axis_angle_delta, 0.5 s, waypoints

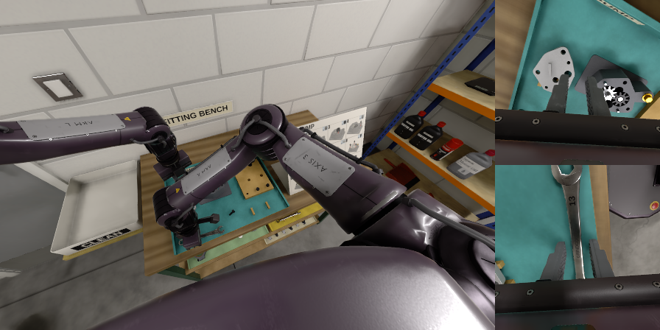R 338 112 825, 0 0 -100, -100 -2 0, 30. L 539 125 931, 0 -2 -100, 44 -90 2, 22. Base. Camera 128 -20 1486, 58 -18 -79, -29 -96 0

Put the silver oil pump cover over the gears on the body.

right position: 0.0 -0.5 2.3; rotation: -0.07 -0.14 -0.99 3.0
left position: 0.0 0.0 0.0
base: 0.0 0.0 0.0
